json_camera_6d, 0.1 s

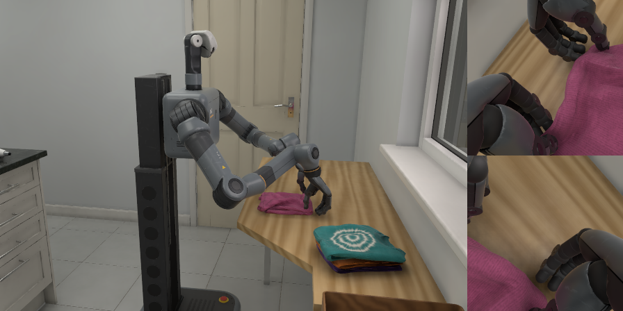R 301 199 1516, -34 91 24, 94 32 9, 30, tips 17 23 123, 26 70 125, 6 71 125, -15 70 121. L 302 156 1652, -4 96 27, -78 -20 60, 1, tips 19 -42 121, 25 -60 125, 6 -60 124, -13 -53 121. Base. Camera 614, 0 -97 -26
{"right": {"position": [0.301, 0.199, 1.516], "rotation": [-0.007, -0.257, 0.966, 0.941, 0.325, 0.093], "gripper": 0.030, "thumb": [0.017, 0.023, 0.123], "index": [0.026, 0.070, 0.125], "middle": [0.006, 0.071, 0.125], "ring": [-0.015, 0.070, 0.121]}, "left": {"position": [0.302, 0.156, 1.652], "rotation": [-0.628, 0.187, -0.755, -0.777, -0.201, 0.597], "gripper": 0.001, "thumb": [0.019, -0.042, 0.121], "index": [0.025, -0.060, 0.125], "middle": [0.006, -0.060, 0.124], "ring": [-0.013, -0.053, 0.121]}, "base": [0.000, 0.000, 0.000]}

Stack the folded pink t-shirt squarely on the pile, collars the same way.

{"right": {"position": [0.301, 0.200, 1.516], "rotation": [0.002, -0.257, 0.967, 0.941, 0.327, 0.085], "gripper": 0.030, "thumb": [0.017, 0.024, 0.123], "index": [0.026, 0.070, 0.125], "middle": [0.006, 0.070, 0.125], "ring": [-0.015, 0.070, 0.121]}, "left": {"position": [0.302, 0.156, 1.652], "rotation": [-0.629, 0.187, -0.754, -0.776, -0.201, 0.598], "gripper": 0.000, "thumb": [0.022, -0.072, 0.104], "index": [0.023, -0.037, 0.114], "middle": [0.006, -0.047, 0.119], "ring": [-0.013, -0.053, 0.121]}, "base": [0.000, 0.000, 0.000]}
